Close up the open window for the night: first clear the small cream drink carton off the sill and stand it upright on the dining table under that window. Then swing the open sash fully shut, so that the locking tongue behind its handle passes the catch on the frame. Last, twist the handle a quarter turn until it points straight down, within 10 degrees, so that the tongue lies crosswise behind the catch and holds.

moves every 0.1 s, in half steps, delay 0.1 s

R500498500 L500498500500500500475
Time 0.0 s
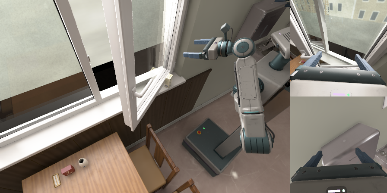C554 R749628559469544584593534517110e841649490 L556613404422538550555504583110e615649309

L502500511499504498500
L503504528501512497500
L505510555500524493500
L507516579504534491500
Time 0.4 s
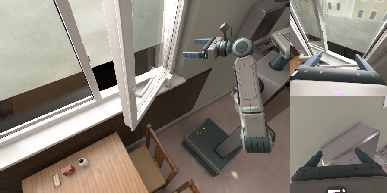C554 R749628559469544584593534517110e841649489 L556614406424539552558503581102e615649309

L507522598505542488500
L509526609506548487500
L512528614508550486500
L513528616510550485500
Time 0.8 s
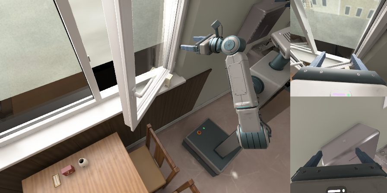C554 R749628559469544584593534517110e841649489 L557617421441542568575497566085e611646312

L515530616511550484500
L516532618512548486500
L517538620515548486500
L516542621520546486500
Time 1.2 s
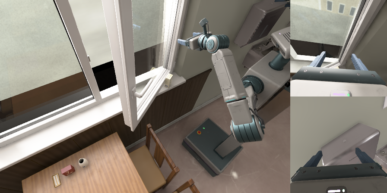C554 R749628559469544584593534517110e841649489 L559622437462542582588489547085e606642317

L517550623524544486500
L516558625529542485500
L516568621531534486500
L514576615534526487500
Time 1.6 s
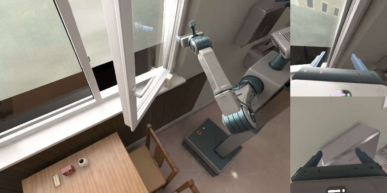C554 R749628559469544584593534517110e841649489 L562631459489532594595477519085e598638324

L513582597532514488500
L511584577531504489500
L509586558526496489500
L504592542520486491500
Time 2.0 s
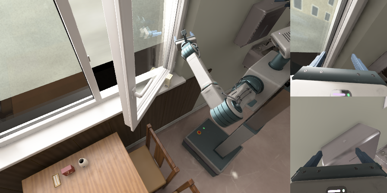C554 R748628560469544584593534517110e841649489 L563643475499516599595468506085e589638332

R502498496 L500590528515482491500
L499572514509482492500
Re501502502 L499552505504486495500e472550503
L500540500500488496500e481542500
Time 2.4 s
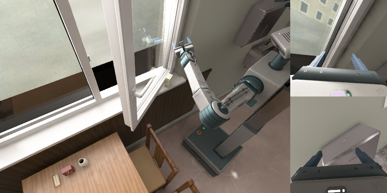C554 R748628560469544584593534517110e841649489 L563657479491507599592463511085e580647335

L500536496498490497500e477544497
L502542496496490498500
L498536497496490498500
L498532497498490497500
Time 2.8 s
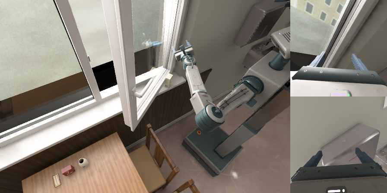C554 R749628560469544584593534517110e841649489 L563663479486508599591461516085e577654335

L492554491492484495500
L489586486487476494500e468622500
L485618479476470491500e465640504
L480634474469468491500e475580505
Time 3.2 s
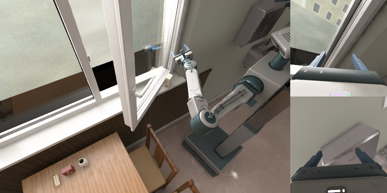C554 R749628560469544584593534517110e840649489 L561672478476512596588460527085e574664335

L476632475463470492500
L476622479459472494500
L478608483459474497500
L483602487457476498500
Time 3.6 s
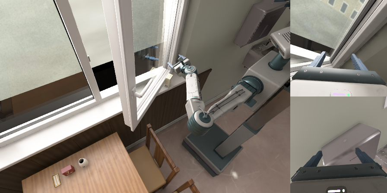C554 R748628559469544584593534517110e841649489 L557691475464529589580462545085e572668336

L486600492457474498500
L487598494458474499500
L491588496463476501500
L499574498470480501500
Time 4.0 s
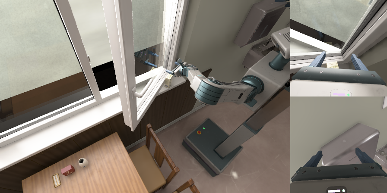C554 R749628559469544584593534517110e841649489 L554707473453548574572474564085e575633356

L503552498479484501500
L505528497
hold
hold
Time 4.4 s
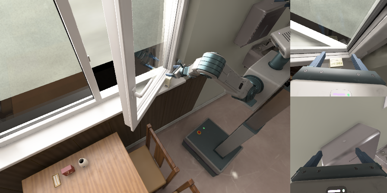C554 R749628560469544584593534517110e841649489 L554718473446557561566484574085e577618379

hold
hold
hold
L500498500
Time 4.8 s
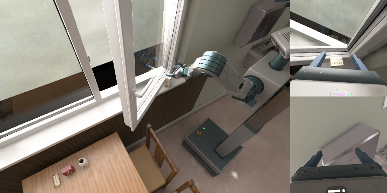C554 R749628559469544584593534517110e841649489 L554718473446558561565484574085e578617381

hold
L501494497
hold
hold
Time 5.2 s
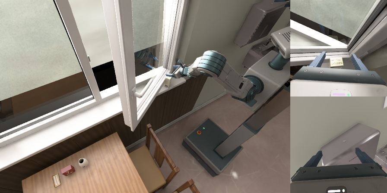C554 R749628560469544584593534517110e841649489 L554718473446558561565484574085e578617381

hold
L501498497
hold
hold
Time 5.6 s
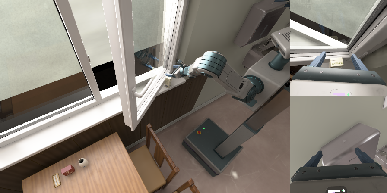C554 R749628560469544584593534517110e841649489 L554717473446558561565484574085e578617381

L495498487503500501497
L485500474505498501500
L473498462508498502500
L465494456512496505500
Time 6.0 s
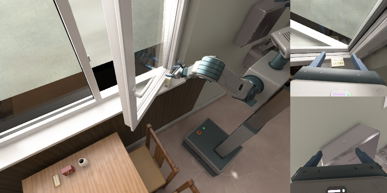C554 R749628560469544584592534517110e841649489 L553717471445557561565483574085e576620376

L461494453513496506500
L464496454513494506497
L472502461513492502500
L479508468512488497497
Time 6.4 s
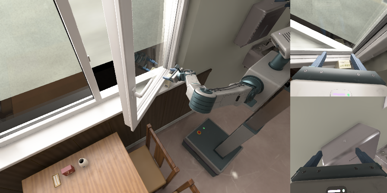C554 R748628559469544584593534517110e841649490 L547717464442551564564480574079e570644352

L487514475512486493500e501726423
L492524479512482486500e506698455
L498534480513478478500e507652477
L496532481511476479500e512656493
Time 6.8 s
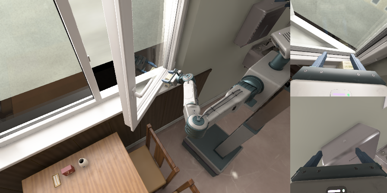C554 R749628559469544584593534517110e841649490 L544719460439549563558473577076e570679337

L502530487506478483500
L511522503498488489500
L519512521488498495500
L528502535478510499500
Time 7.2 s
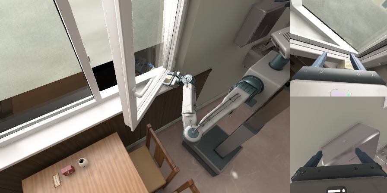C554 R749628559469544584593534517110e841649489 L544724458438553557545465582076e572708338

L534494542471518498500
L544494544468526498500
L549504540466528497500
L556522536469522499500
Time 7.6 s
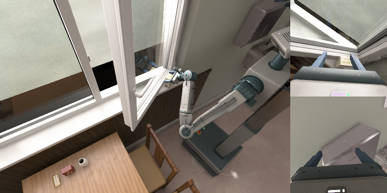C554 R748628560469544584593534517110e841649489 L549724465443562554552477582076e576742360

L559546533474512504500
L556562527478498506500
L544568520480488509500
L525566515483482510500
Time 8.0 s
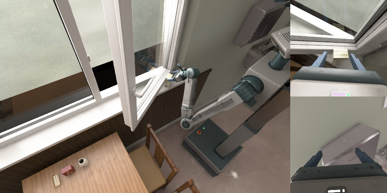C554 R749628560469544584593534517110e841649489 L558731470446569548558489581076e586763386

L502564515485482509500
L479562515488486507500
L464558517
L463546515
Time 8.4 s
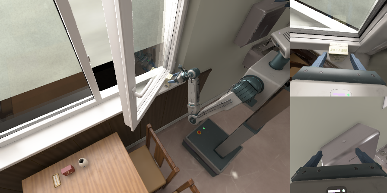C554 R749628560469544584593534517110e841649489 L558742474439570537551499586076e607777404

L473528509498498501500
hold
hold
L502498499501500502497
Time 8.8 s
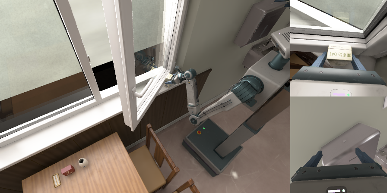C554 R748628560469544584593534517110e841649489 L554747475438570536550500587076e610778404

hold
L501498497
L498498497500500500497
L498498497500500500497
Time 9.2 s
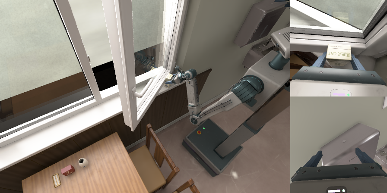C554 R749628560469544584593534517110e841649489 L554747475438569536550500587073e611779403

L499498498500500500497
L501498497500500500497
L501498497500500500497
L501498497500500500497
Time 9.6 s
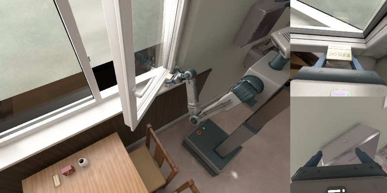C554 R749628560469544584593534517110e841649489 L554747475438569536550500587066e611779404

L501498497500500500497
L501498497500500500497
L501498497500500500497
L501498497500500500497
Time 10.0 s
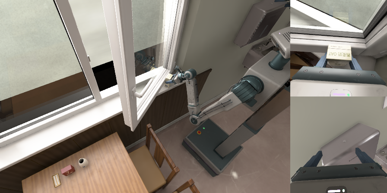C554 R749628560469544584593534517110e841649489 L554747475438569536550500587061e611779404

L501498497500500500497
L501498497500500500497
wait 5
L500498496
hold
hold
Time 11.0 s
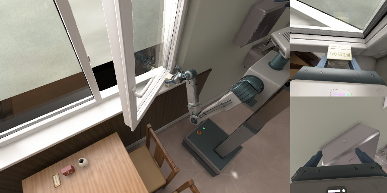C554 R749628560469544584593534517110e841649489 L554747475438569536550500587057e611779404

hold
L511484491
L519470482
L521456464503500501500
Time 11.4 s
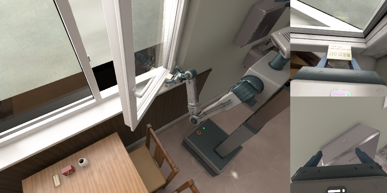C554 R749628560469544584593534517110e841649489 L555746475438570536550500587057e611779403

L511452447504502500500
L498460438
L489470439501500497500
L490482455
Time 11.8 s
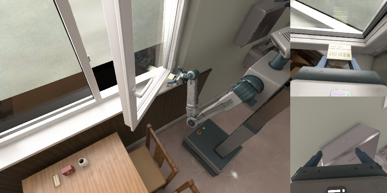C554 R749628560469544584592534517110e841649489 L557740469438569537550499586057e602775396

hold
hold
hold
hold
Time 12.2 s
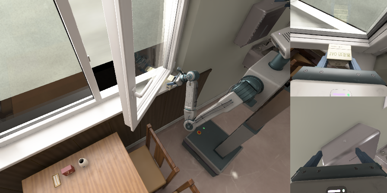C554 R748628559469544584593534517110e841649489 L555738464438570537550499587057e595769386

hold
hold
hold
L500498496
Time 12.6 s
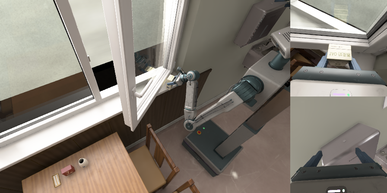C554 R749628560469544584593534517110e841649489 L555738464438570537550499587057e595769386

hold
hold
hold
hold
L492494475499496498500
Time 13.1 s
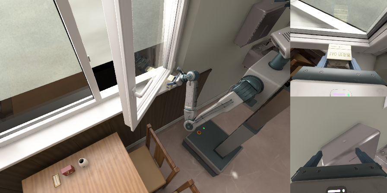C554 R749628560469544584593534517110e841649489 L555738464438570536550499587057e594769385

L482494450496490498500
L469496416495478496500
L460504393494466494500
L456510382495458496500
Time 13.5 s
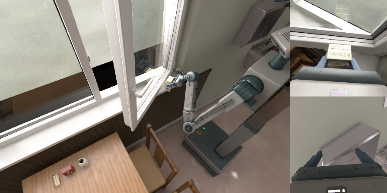C554 R749628560469544584593534517110e841649490 L553738458438571533546500589057e589763376

L457516384497452499500
L459522392499450503500
L463526401501448506500
L463530406501448506500
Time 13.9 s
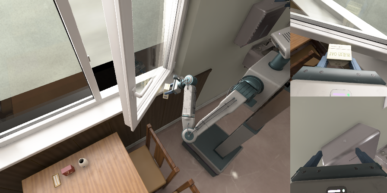C554 R748628559469544584593534517110e841649490 L546741440433572516523501597057e581742352

L464534407501448506500
L464536407502450503500
L464540407502448503500
L463538410501448502500
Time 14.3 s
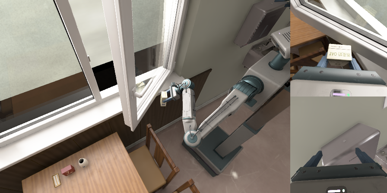C554 R749628560469544584593534517110e841649490 L540747426429570497495500600057e579727339

L464538412502448499500
L465534414500448500500
L465528414500448500500
L468524414498448501500
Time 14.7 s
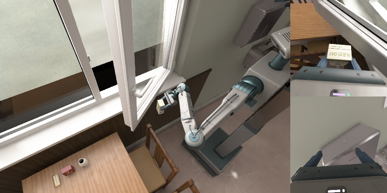C554 R748628559469544584593534517110e841649489 L534753412432570478468499595057e577714334

L466518415497448502500
L467518413497448502500
L466518411495448503500
L463520406493450504500
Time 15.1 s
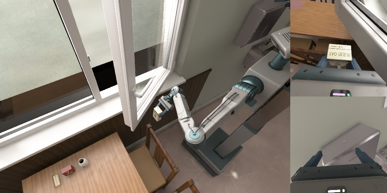C554 R748628559469544584593534517110e841649489 L528758398441569459442500582057e575706333

L461524402494450506500
L455532392491452508500
L451542385490454511500
L449554379490462511500
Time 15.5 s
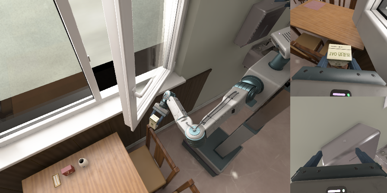C554 R748628559469544584593534517110e841649490 L523761385452567444425501566057e574698333

L447562378492470510500
L446568381492482507500
L445574386
L441582396500504500500
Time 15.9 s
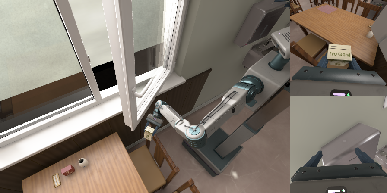C554 R748628559469544584593534517110e841649490 L513772364462561430412499547057e575698332

L437590405504514495500
L430594416511526491500
L425596428513536487500
L420586443516542488500
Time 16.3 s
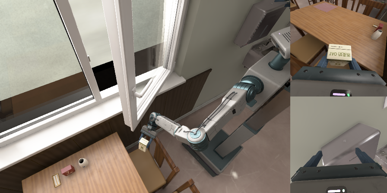C554 R748628559469544584593534517110e841649490 L503786348460563433414500551057e578704329

L422572458515544491500
L429552470512542493500
L442534481508534498500
L463518489504524500500
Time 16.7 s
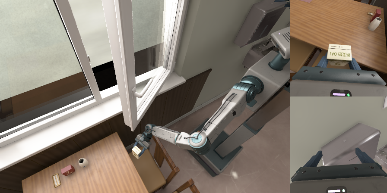C554 R748628559469544584593534517110e841649490 L491798340452570448427500568057e582711328

hold
hold
hold
hold
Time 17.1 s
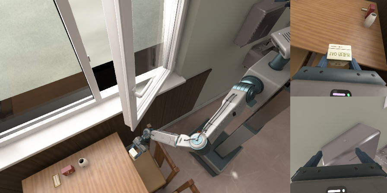C554 R748628559469544584593534517110e841649489 L486801338447571454434499575057e583713328

hold
hold
L502494503
L504494507
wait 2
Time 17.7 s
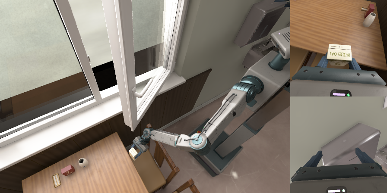C554 R748628559469544584593534517110e841649489 L486801338447571455434499575057e583713328

hold
hold
L485496495497506502500
L467498492495514503500
